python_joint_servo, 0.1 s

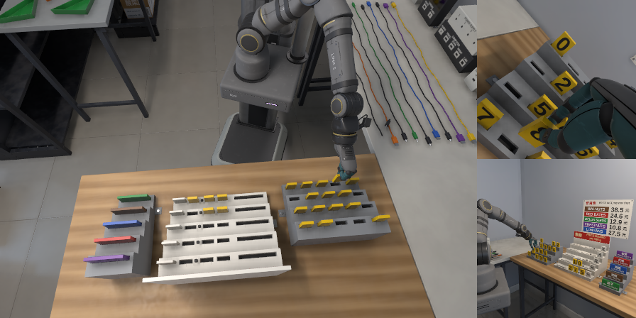R joints -88 39 -48 99 18 15 19, 442 384 919, 11 4 -99, 92 36 11, 0, tips 13 30 104, 15 46 106, 5 36 57. Torso joints 524. Base. Camera 822 185 1625, -43 -14 -89, -29 96 -1
arm.servo_j([-1.540, 0.673, -0.846, 1.731, 0.311, 0.261, 0.339])
arm.gripper.move(0.000)
arm.move_thumb(0.013, 0.030, 0.104)
arm.move_index(0.015, 0.046, 0.106)
arm.move_middle(0.005, 0.036, 0.057)
torso.move(0.524)
base.move(0.000, 0.000, 0.000)

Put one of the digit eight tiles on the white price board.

arm.servo_j([-1.440, 0.527, -0.839, 1.776, 0.305, 0.286, 0.181])
arm.move_thumb(0.014, 0.040, 0.102)
arm.move_index(0.016, 0.037, 0.103)
arm.move_middle(0.005, 0.036, 0.055)
